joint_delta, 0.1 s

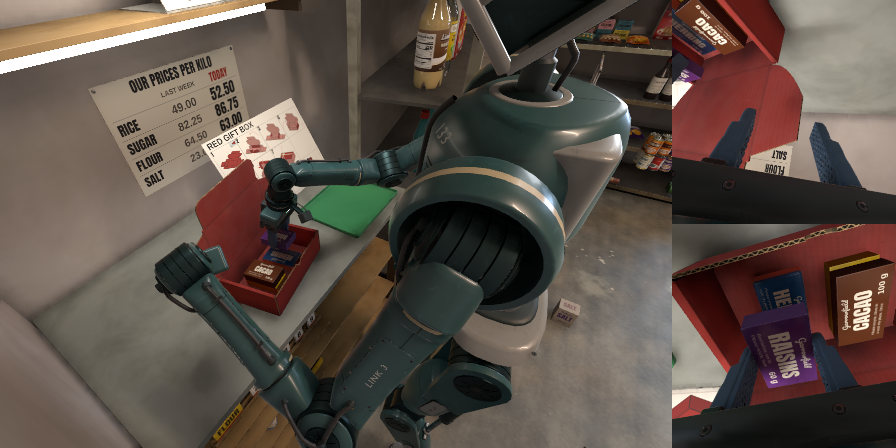R joints 47 -2 -52 76 27 -99 47, 510 28 100, 20 1 -98, -8 100 -1, 53. L joints 19 30 1 110 52 -84 -19, 525 263 202, 58 -40 -71, 57 82 0, 56. Torso joints 479. Base. Camera 51 514 698, 37 -65 -66, -89 -46 -5

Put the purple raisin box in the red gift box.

R474493484457479562493490 L500500500500501500499500
